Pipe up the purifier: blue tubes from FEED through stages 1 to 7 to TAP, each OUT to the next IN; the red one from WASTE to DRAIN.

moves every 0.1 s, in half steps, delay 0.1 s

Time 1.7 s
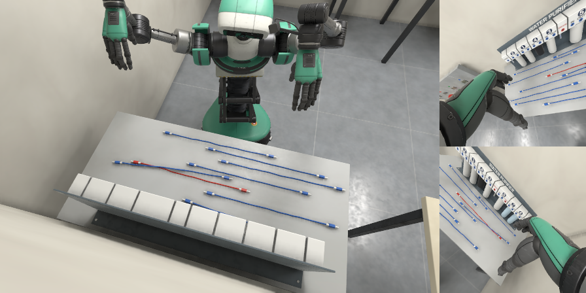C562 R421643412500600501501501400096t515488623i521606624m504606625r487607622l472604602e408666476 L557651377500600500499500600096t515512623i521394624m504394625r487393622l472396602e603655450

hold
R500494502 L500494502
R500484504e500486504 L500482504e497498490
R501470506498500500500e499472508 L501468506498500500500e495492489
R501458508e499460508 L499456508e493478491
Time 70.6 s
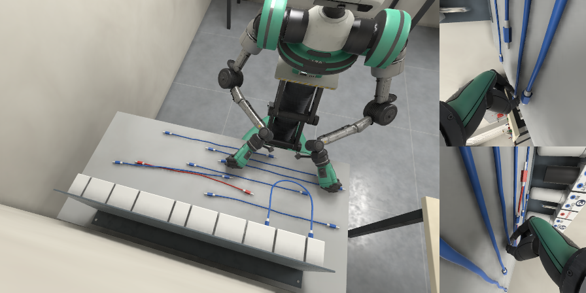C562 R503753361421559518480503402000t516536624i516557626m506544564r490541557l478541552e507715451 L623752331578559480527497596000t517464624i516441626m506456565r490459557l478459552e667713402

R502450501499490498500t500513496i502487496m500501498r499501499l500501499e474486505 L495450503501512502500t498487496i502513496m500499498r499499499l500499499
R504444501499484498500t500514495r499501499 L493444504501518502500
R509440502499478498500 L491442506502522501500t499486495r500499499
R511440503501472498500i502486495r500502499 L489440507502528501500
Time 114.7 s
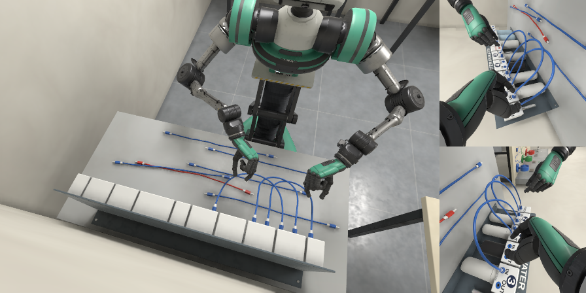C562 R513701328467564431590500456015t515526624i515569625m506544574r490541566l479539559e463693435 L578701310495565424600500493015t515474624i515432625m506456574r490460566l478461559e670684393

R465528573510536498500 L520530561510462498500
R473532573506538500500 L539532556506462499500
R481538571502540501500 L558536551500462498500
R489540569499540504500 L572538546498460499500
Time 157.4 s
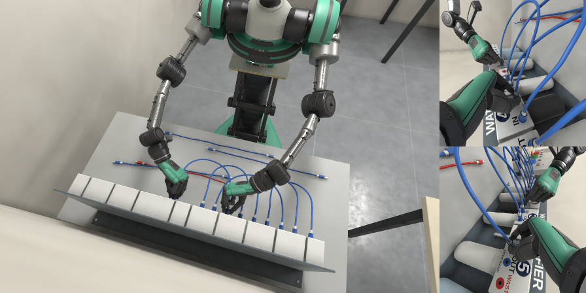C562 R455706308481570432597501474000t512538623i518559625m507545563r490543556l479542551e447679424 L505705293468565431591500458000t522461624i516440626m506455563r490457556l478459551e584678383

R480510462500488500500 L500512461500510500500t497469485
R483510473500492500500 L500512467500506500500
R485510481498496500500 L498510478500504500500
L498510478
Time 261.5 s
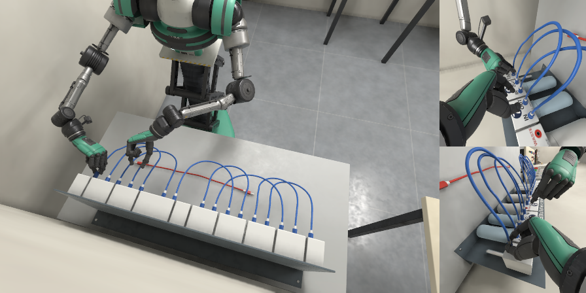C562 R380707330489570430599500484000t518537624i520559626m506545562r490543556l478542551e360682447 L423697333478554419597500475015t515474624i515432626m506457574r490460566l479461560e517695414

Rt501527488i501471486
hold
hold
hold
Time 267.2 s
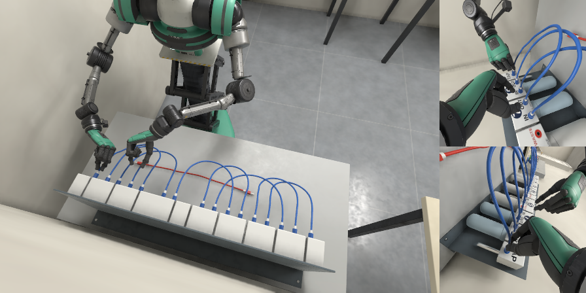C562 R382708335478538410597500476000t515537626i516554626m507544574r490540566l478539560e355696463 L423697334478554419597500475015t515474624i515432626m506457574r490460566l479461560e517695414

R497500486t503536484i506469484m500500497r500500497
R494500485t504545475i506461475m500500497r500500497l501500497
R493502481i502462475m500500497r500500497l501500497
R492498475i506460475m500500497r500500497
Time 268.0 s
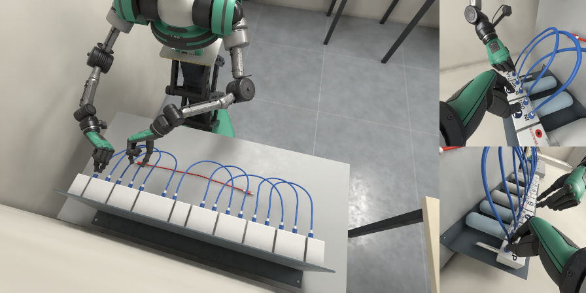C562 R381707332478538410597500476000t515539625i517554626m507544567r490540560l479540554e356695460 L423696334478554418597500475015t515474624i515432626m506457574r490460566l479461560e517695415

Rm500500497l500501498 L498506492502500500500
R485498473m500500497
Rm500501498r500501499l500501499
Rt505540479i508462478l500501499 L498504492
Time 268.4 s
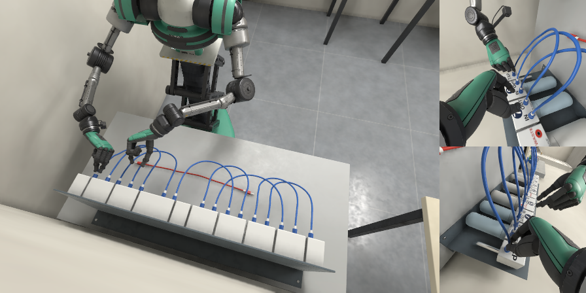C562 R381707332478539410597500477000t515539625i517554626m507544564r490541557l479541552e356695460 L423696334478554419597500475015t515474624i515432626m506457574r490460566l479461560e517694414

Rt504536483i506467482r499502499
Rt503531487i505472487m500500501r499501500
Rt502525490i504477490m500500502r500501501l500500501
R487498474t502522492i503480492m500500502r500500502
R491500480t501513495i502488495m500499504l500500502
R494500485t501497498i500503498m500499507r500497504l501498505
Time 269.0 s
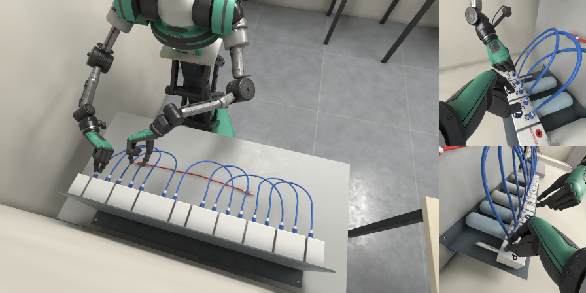C562 R381707332478538410597500477000t515539626i517555626m507544566r490542558l478541552e356695460 L423696334478554419597500475015t515474624i515432626m506457574r490460566l479461560e517694414

R497500488t500486499i498514499m500499508r500498506l500499503
R500500494t500484499i498516499r500499504l501498505
R505502503t499486500i498514500r500500502l501499504
R507500511t500495500i500505500m500500501r500500502l501499503
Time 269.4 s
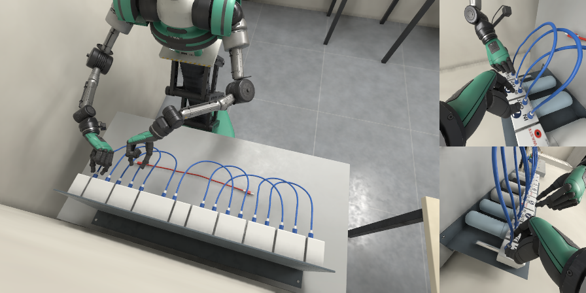C562 R381708331478538410597501476017t515524624i515570625m507543573r490540563l479539558e356695461 L423697333479555419597500475015t515474624i515432626m506457574r490460566l479461560e517694414

Rr500500502
R501496504t500503500i500498500r500500502
R501492504t500505500i500498500
R501482506t501515497i501488497m500500498r500500499l500501498
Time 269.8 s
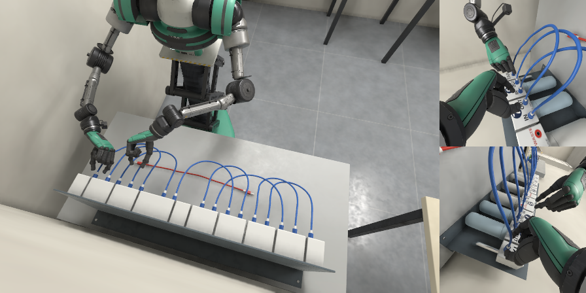C562 R382707333478538410597500476016t515525624i515570625m507543574r490540566l479539559e356696462 L423697333478554419597500475015t515474624i515432626m506457574r490460566l479461560e517694414

R502470516504500499500t500501500i500499500m499500500r500500501l500501500
R503460528508500498500t501509498i501491498m500500499r500500499l500500499
R502460541517500494500t499493502i499504502m500500502r500500501l500500501
R501468545523502492500i499503501
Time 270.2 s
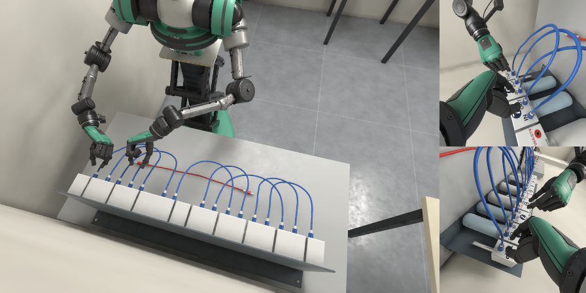C562 R382700338478543412597500476005t516533623i516563624m507543573r490540565l479539559e352694464 L423697333478554419597500475015t515474624i515432626m506457574r490460566l479461560e517694414

R499478539523502494500t499493501
R501488529517502496500
R500494515
hold
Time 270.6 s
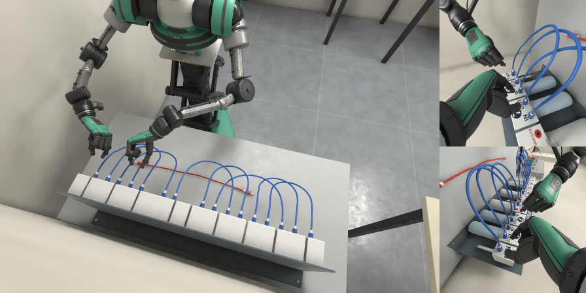C562 R382698344479554419597500474014t515526624i515567625m507543575r490540566l478540559e349691465 L423697333478554419597500475015t515474624i515432626m506457574r490460566l479461560e517694414

hold
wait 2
B501504500
B503516500
B505533500
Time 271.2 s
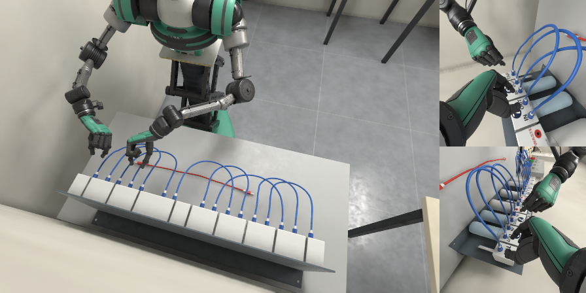C562 R382697344479554419597499474014t515526624i515567625m507543575r490540566l478540559e351691464 L423697333479554419597500475015t515474624i515432626m506457574r490460566l479461560e519694413

R511500495502500501500 B507545499
B508548499
R512498497500500502500 B508542500
B505528500
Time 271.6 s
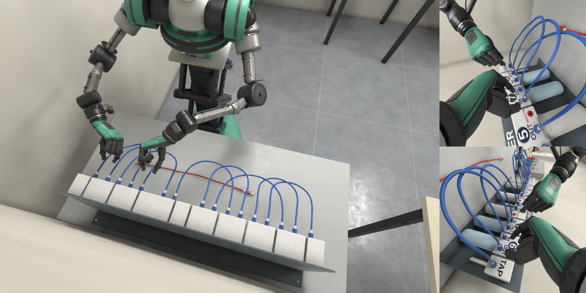C562 R400697336478555419597500474014t515526624i515567625m507543575r490540566l478540559e368691457 L441697325478554419597501475015t515474624i515432626m506457574r490460566l479461560e536694406

hold
hold
hold
R497498503
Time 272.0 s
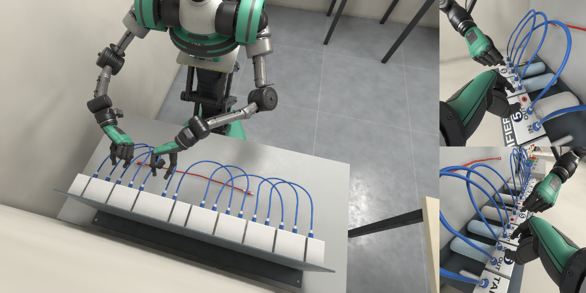C562 R403698335478554419597500474014t515526624i515567625m507543575r490540566l478540559e370691456 L443697324478554419597500474015t515474624i515432626m506457574r490460566l479461560e538694405

hold
L509502496500500500500
L502500500
hold
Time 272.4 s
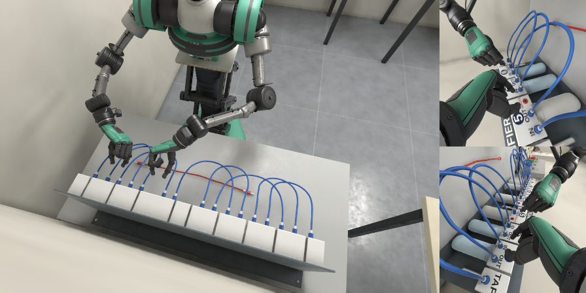C562 R404698335478554419597500474014t515526624i515567625m507543575r490540566l478540559e370691456 L444697324478554419597500474015t515474624i515432626m506457574r490460566l479461560e538694405

hold
hold
R505500505502502500500 L511500503502498500500
R511500510 L522502507
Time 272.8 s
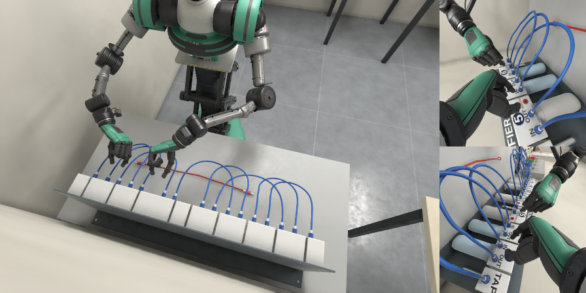C562 R403697335478554419597500474014t515526624i515567625m507543575r490540566l478540559e370691456 L443697324479554419597500474015t515474624i515432626m506457574r490460566l479461560e538694405

R515500517504506499500 L536502512504494499500
R518502524508508498500 L546502517508492498500
R527502532509510496500 L564502523510490499500
R533504539511512495500 L577506528512488499500
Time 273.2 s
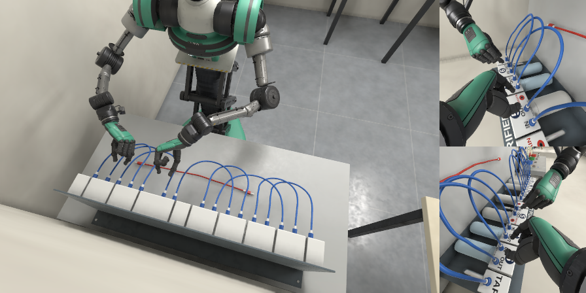C562 R406698339475558422595500470014t515526624i515567625m507543575r490540566l478540559e370692458 L451697327483558420598500479015t515474624i515432626m506457574r490460566l479461560e546696408

R536506547513516495500 L593508532514484497500
R538508552514520497500 L599510535514480497500
R533512558512522497500 L602514538512478497500
R527518559510526498500 L599520541510474498500
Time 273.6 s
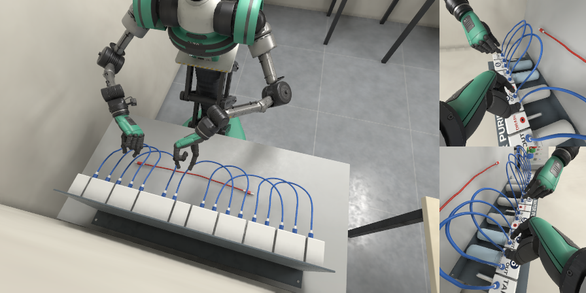C562 R413700349468565431591500459014t515526624i515567625m507543575r490540566l478540559e370695461 L471700334492565424600500490015t515474624i515432626m506457574r490460566l479461560e561696415

R518524562506530499500 L597526542508470498500
R512530563504532499500 L595530542503468497500e567502568
R506536566502536501500 L593536543501464498500
R501538568500538502500 L592540545500462498500
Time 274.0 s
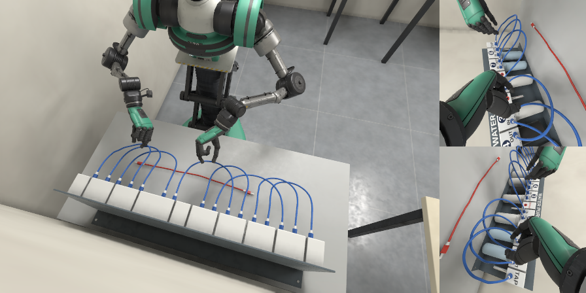C562 R416706364454568443578501438014t515526624i515567625m507543575r490540566l478540559e372701468 L493706344511568427599499514015t515474624i515432626m506457574r490460566l479461560e575696429

R498540566499540504500 L587542542497460497500
R497542561497540505500 L584544539495460497500
R497544552497542505500 L576544532497460497500
R494544543499542504500 L568546526497460497500e499526562
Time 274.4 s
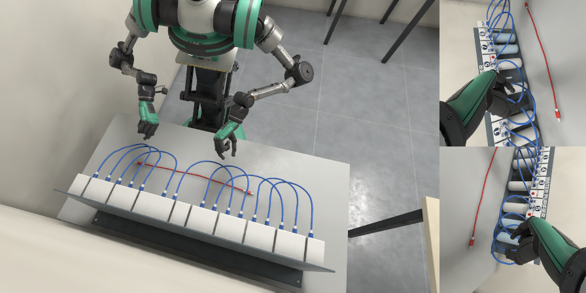C562 R415713376440566455561501421014t515526624i515567625m507543575r490540566l478540559e377708475 L509713351528566430593499536015t515474624i515432626m506457574r490460566l479461560e583696444

R496546532501542504500 L558546516497458495500
R495548522501540506500 L548550511497458495500
R495548514501540506500 L540548502497460495500
R494550508501540506500 L532550496499460494500
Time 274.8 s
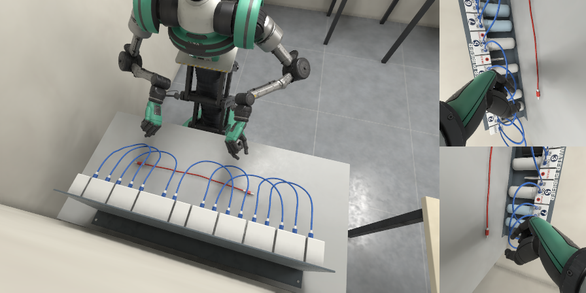C562 R413723383427563474536503407014t515526624i515567625m507543575r490540566l478540559e386714476 L520723355548564439580498560015t515474624i515432626m506457574r490460566l479461560e578704453

R492550502499540504500 L529550491499460494500
R491548496499538504500 L524546488497462497500
R487542483501536504500 L519544477497466497500
R486538470501532504500 L512538464499470496500
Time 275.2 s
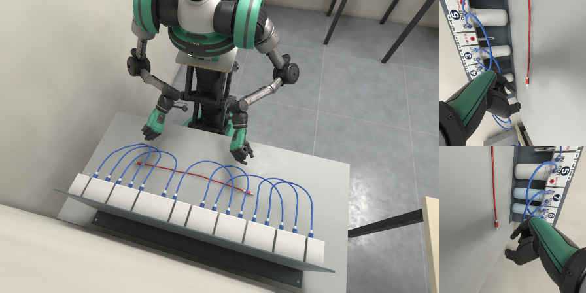C562 R411733384421561495509503400014t515526624i515567625m507543575r490540566l478540559e395718472 L527732353564561454560497580015t515474624i515432626m506457574r490460566l479461560e568713453

R482534453501526504500 L505532445499474496500
R477530440500522502500 L497528433499478496500
R474522430500516502500 L491522424500484498500
R473516426500512500500 L487514423500488498500
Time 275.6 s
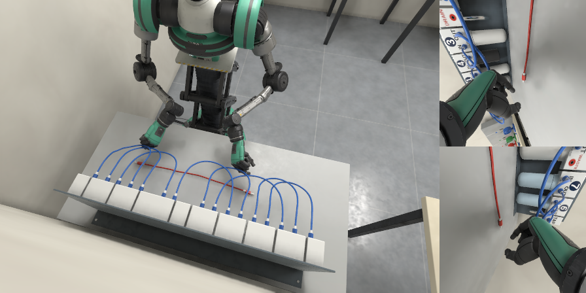C562 R407739374420559510490504401014t515526624i515567625m507543575r490540566l478540559e403717462 L528739342573559466545496589015t515474624i515432626m506457574r490460566l479461560e555717443

R477512434500508500500 L487508431498492500500
R481508443498506500500 L487506441498496500500
R487504458m499501499 L491504457498498500500
R491502471498502500500 L493502471
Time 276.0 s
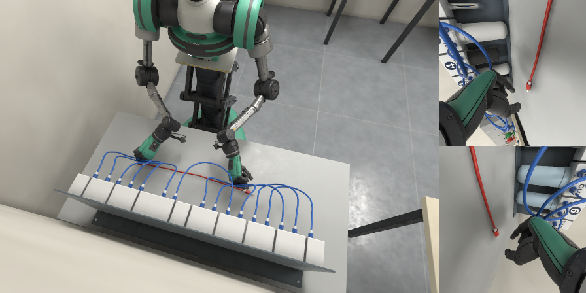C562 R403742362420558515484504401014t515526624i515567625m507543575r490540566l478540559e407713453 L526741329575559470540496592015t515474624i515432626m506457574r490460566l479461560e547716434

R495500487 L497500486
Rr500501500 L499498496500500500500
R500498500
Lr500499501
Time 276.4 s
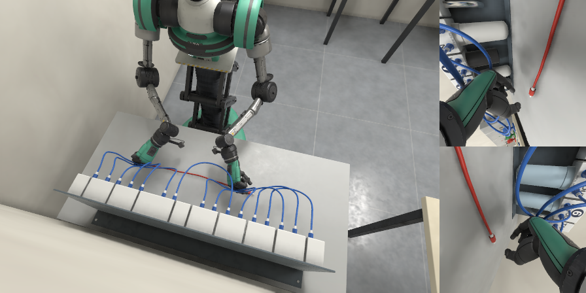C562 R402742359420558516483503401015t515526624i515567625m506544574r490540566l478540559e408712452 L525741326575558470540496592015t515474624i515432626m506457574r490460566l479461560e546716432

Rm500500501 Lm499499500
hold
Rm501499501
hold
Rr499500501
R500500500t500499500i500501500 L500502500
R502508500r499499500 L498510499r499500500
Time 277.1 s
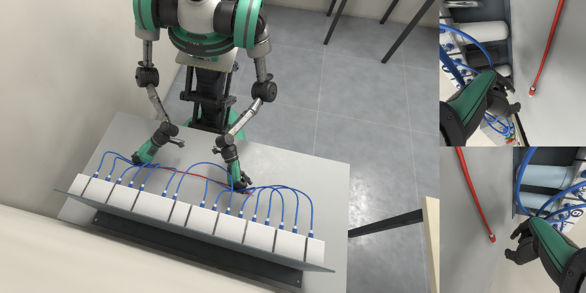C562 R402742359420558515483503401014t515526624i515568625m507543575r490541566l478540559e408712452 L526741326575558470540497592015t515474624i515432626m506456574r490459567l479461560e546716432

R502520500500498500500 L498520499m501501500
R504536501m499500500 L498534500r500501499
R503544503502496500500r501500500 L498544500
R505544503 L498546500
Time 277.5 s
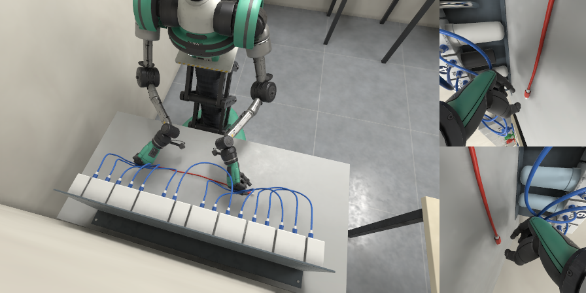C562 R402748359420558514485504401015t515525624i515568625m506543575r489540566l478540559e409713452 L525747326575559470540497592015t515474624i515432626m507457574r490460566l479461560e545716433

R502538501500498498500m500501499 L500538500500498500500m500500501
R502528501 L500528500
R500520502 L498520500
R500512500 L498512500
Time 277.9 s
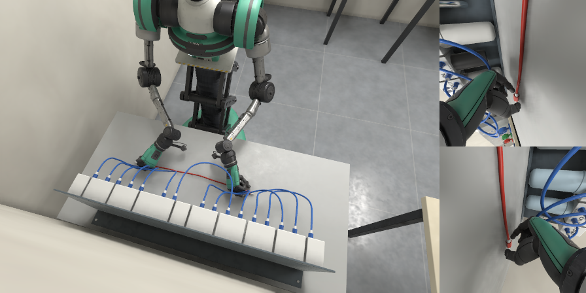C562 R403755359420559513486503401016t515525624i515568625m506544574r490540566l478540559e410714453 L525754326576558470539497592015t515474624i515432626m507457575r490460566l479461560e543717433

R500508500 L500508500
R500506500 L500508500m499499500
Rm500500501
Li501500500m499499499
hold
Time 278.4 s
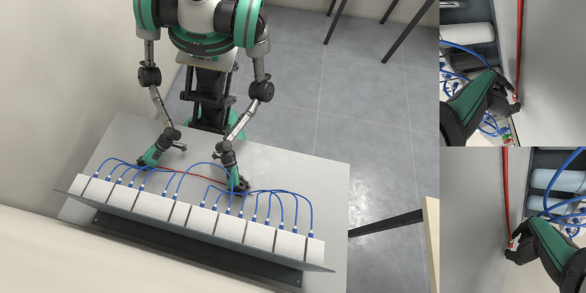C562 R403755360420559513486503401016t515525624i515568625m506544574r490540566l478540559e410714453 L525754326576558470539498592015t515474624i515432625m506456574r490460566l479461560e543717433

hold
Rt501504500i501496500 Lt501495500i501505500
Lm501501500
Rt500504500i500495500 Lt500495500i501506500
Rt500504500i501494500 Lt500496500i501507500
Rt500504500i501494500 Lt500496500i501508499
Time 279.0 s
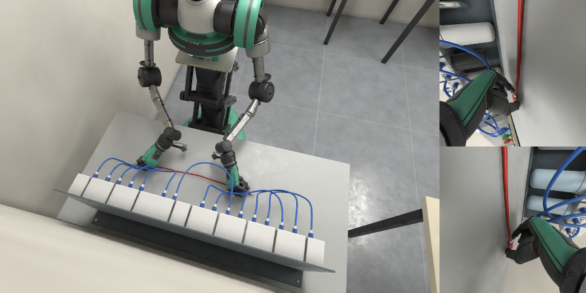C562 R403755359420559513486502401011t515530624i515567626m506544574r490540566l478540559e410714453 L525754326575558469539498592008t515468624i515434626m507457574r490460566l479461560e543717433

Ri501493499 Lt500496500i501509499
Rt500503500i501492499 Lt500496500i502510499
Rt500503500i501491499 Lt500496500
Rt500503500 Lt500500499
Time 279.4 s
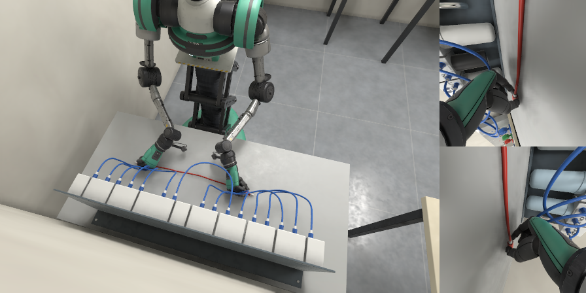C562 R403755359420559512486502401005t515534624i515564626m506544574r490540566l478540559e410714453 L524754325575558469539498592003t515465625i515436627m507457574r490460566l479461560e543717433

Rt500503500i501491499 Lt500494498i502513496r500499500l500500499
Rt500499500i501494499 Lt501488496i503519494m500500497r500499498l500500497
Rt501506499i502488497m500500499r500500499 Lt501484495i504522492r500500497l501500497
Rt501512496i503482494m500500497r500500497l500500497 Lm500500497r500500497
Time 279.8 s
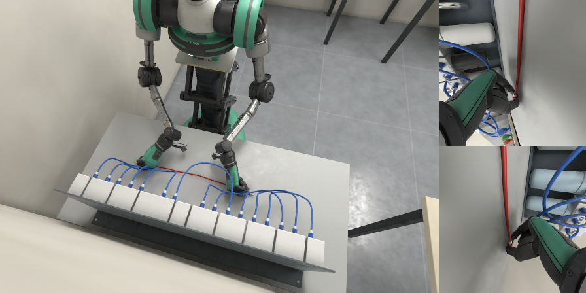C562 R403755359420559512486502401004t515534624i515562627m506544574r490540566l478540559e410714453 L524754325575558469539498592001t515464624i515438627m507457572r490460564l479461557e543717433

Rt501515495i503480493l501500497 Lm500500497r500500497l501499498
Rm500500497r500500497 Lm500500497r500500497l501500498
Rm500500497r500500497l501501498 Lm500500497r500500497l500500498
Rm500500497r500500497l501500498 Lm500500497r500500497l500500498
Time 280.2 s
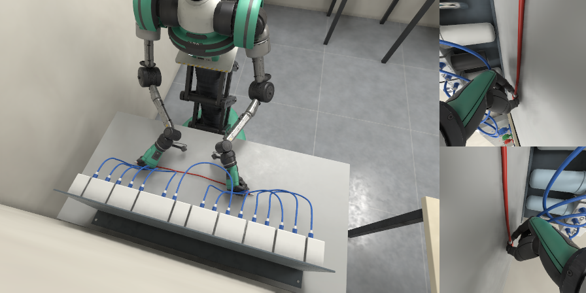C562 R403755359420559512486502401002t515536624i515561626m506544570r490540562l479540556e410714453 L525754326575558469539498592001t515464624i515439627m507457568r490460560l479460555e543717433

Rm500500497r500500497l500500498
Rm500500497r500500497l500500498 Lm500500497r500499497l500499498
R499502502t503521492i505474489m500500497l500500498 L503504503t503478491i505527489r500499498
R499494502t503526489i506469486m500500497r500501498l500501498 L503496503t503473488i506532485m500499498
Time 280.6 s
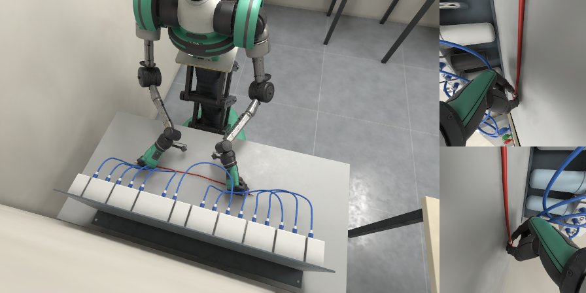C562 R403755359420559513486503401001t515536624i515561626m506544567r490540559l479540553e410714453 L525754326575558470539498592001t515464624i515439626m507456565r490459557l479459552e543717433

R500482506t503527488i506469485m500500497l500501498 L504484507t503472488i506533485m500499498r499499499l500499499
R503468512t502524490i505473488m500500497r500501498e485498506 L503470514t502475490i505529488
R506460525500498500500t501516494i503481493l500501499 L505460528t501483494i503520492m500499499r500499499l500499499
R512456540500496500500t500514495i502484494m500501498r499501499l500501499 L508456541500502502500t500486495i502516494r500499499
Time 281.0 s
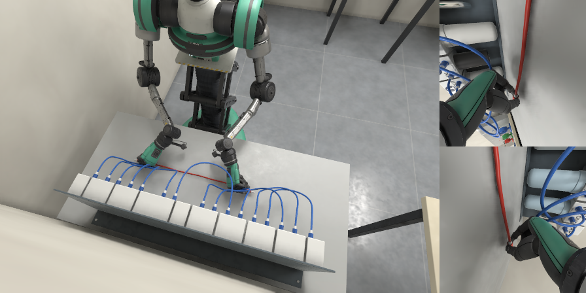C562 R404750362420559512487503401001t516535624i516559626m506544563r490541557l478541551e407714455 L525749329575559470539497592002t516465625i516441626m507455563r490458556l478458551e545717435

R516456556500496500500t500518494i503481493m500501499 L512456557500504502500t501484495i503518494r500498499
R522454564500494500500t501521492i504478491r499502499 L515456568500506500500t501481493i504521492
R524456570502490500500t501524491i505475490 L515460575502510500500t501478492i504524491e560494551
R526462570501486498500t501526489i505473488 L513464575502514501500t501475490i503526488
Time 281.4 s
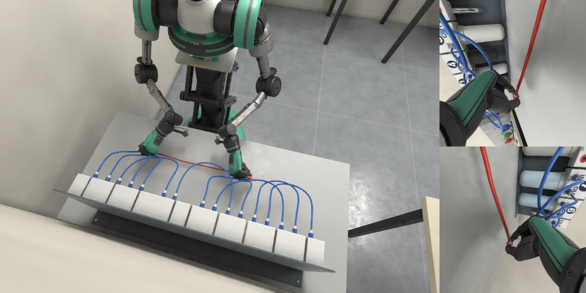C562 R408741374420559508492503400002t516535625i516558626m507545562r490542556l478542551e402717464 L528741341573559466544497590002t517465625i518442627m507455563r490457556l478458551e555717445

R526464562501482498500t502529488i505471486 L509464568502518501500t501472488i503529486
R525462549500476498500t502529487 L503464555502522501500t502470487i505531485
R522458531501472498500 L497460538502528501500
R518456516501468498500 L492458525503534503500
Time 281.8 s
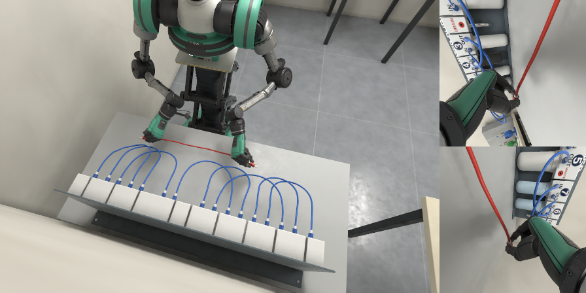C562 R414732384421561493512503401002t517535624i516558626m507545562r490543556l478542551e396718473 L527732353565561454560497580002t516465625i516442626m507455563r490457556l478458551e568713453

R515454502501464496500 L487454514503536503500
R514454497501462496500 L485452506501538504500
R516452492501462496500e457480502 L482452502501538506500
R517452485499462496500 L479452497503538505500
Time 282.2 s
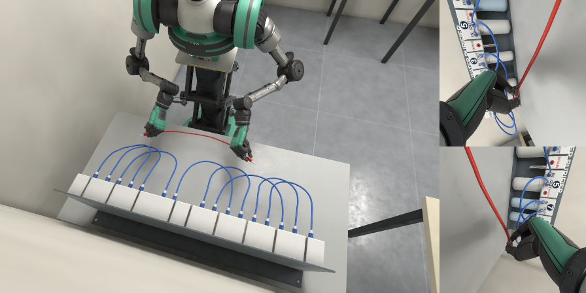C562 R417722382428563473538503407001t517535624i516558626m507545562r490543556l478542551e388715475 L523722354548563440579498561002t516465625i516442626m507455563r490457556l478458551e579704454

R517452477499462496500 L471452491503538503500
R518456467501460496500 L464454480503538503500
R520454456501460496500 L456456472503538503500
R522456447501460496500 L450456465505540503500
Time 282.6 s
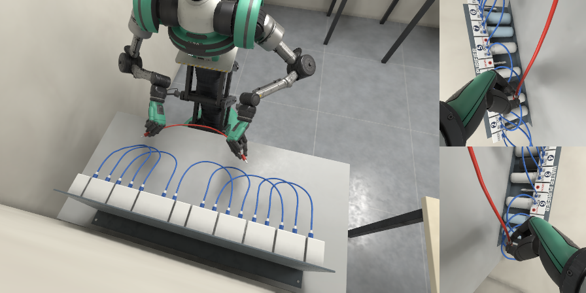C562 R421714375438565456559502419001t517535624i516558626m507545562r490543556l478542551e382710471 L516714350532565431591498541002t516465625i516442626m507455563r490457556l478458551e586694446

R524458438503462495500 L444456458505540503500
R526458430503462495500 L441456453505538503500
R527462425503462495500 L437462448503538503500
R528466423501462496500 L433468447503538503500
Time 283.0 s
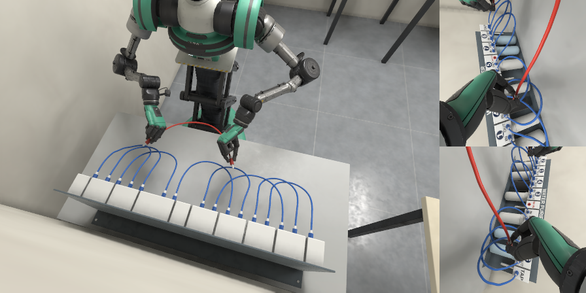C562 R428705359455568442580502441001t517535624i516558626m507545562r490543556l478542551e381705461 L502705340510568427599498512002t516465625i516442626m507455563r490457556l478458551e583689432

R529474420501464498500 L428474444505536503500
R532484416501464498500 L426482442505536503500
R533494411503468497500 L425490439503534503500
R531504410503472495500 L426500436502528501500
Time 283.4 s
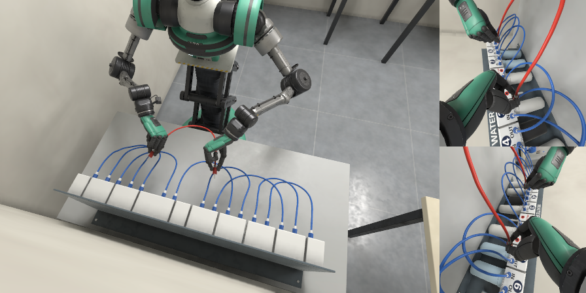C562 R434702344469569435591501459001t517535624i516558626m507545562r490543556l478542551e384698448 L489702329494570429600499491002t516465625i516442626m507455563r490457556l478458551e570690417

R525510411501476498500 L432506435502522501500
R520516415501480498500 L441512437502518500500
R514516426500486500500 L450512442500514500500
R509516438500490500500 L463512450500510500500
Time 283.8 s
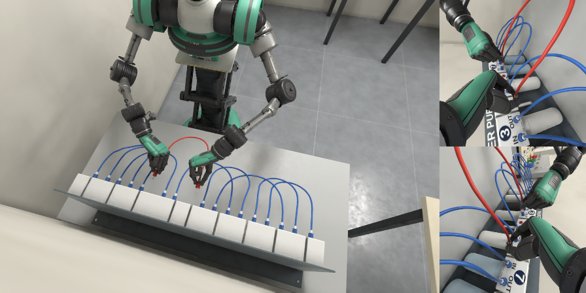C562 R438705326480571432596500472001t517535624i516558626m507545562r490543556l478542551e392691437 L476704316484571431597500477002t516465625i516443626m507455563r490457556l478458551e554689406

R503512454500494500500 L476510461500506500500
R498508468 L487506472
R496504483 L494502483
hold
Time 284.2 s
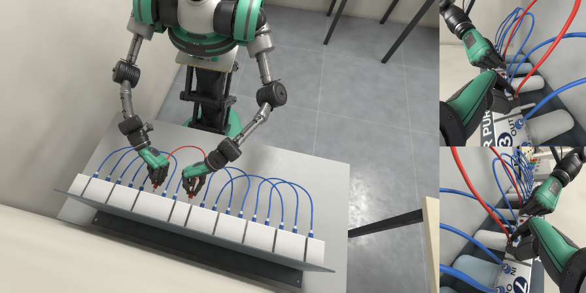C562 R438707319482571432597500475001t517535624i516558626m507545562r490543556l478542551e396687432 L472706309482571432597500474002t516465625i516443626m507455563r490457556l478458551e546687402

R500500500
hold
L500500500
hold
hold
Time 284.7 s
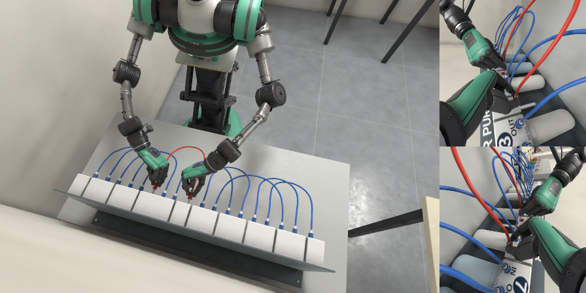C562 R438707319482571432597500475001t517535624i516558626m507545562r490543556l478542551e396687432 L472706309482571432597500475002t516465625i516443626m507455563r490457556l478458551e546687402

hold
R500500498494498501500 L500498498494502501500
R499502494486496503500 L499500496490502502500
R498504490483494504500 L499500494488504503500
R497502488484494504500 L498500490488504503500
